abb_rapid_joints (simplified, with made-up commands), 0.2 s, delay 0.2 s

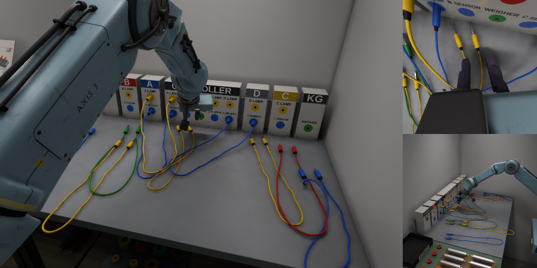R joints 10 52 8 75 9 31 -51, 772 -19 894, 47 19 -86, 39 -92 1, 27. Torso joints 493. Base. Camera 38 -249 1238, 86 21 -47, 24 -97 1
MoveAbsJ [9.6,52.1,8.0,75.4,9.3,30.9,-50.7], v10, fine, tool0;
g_MoveTo 26.6;
Set_torso [493.4];
Set_base [0.0,0.0,0.0];

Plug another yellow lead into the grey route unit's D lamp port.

MoveAbsJ [8.0,57.2,7.0,69.9,9.3,31.0,-49.0], v150, fine, tool0;
g_MoveTo 21.3;
Set_base [0.0,0.1,0.0];
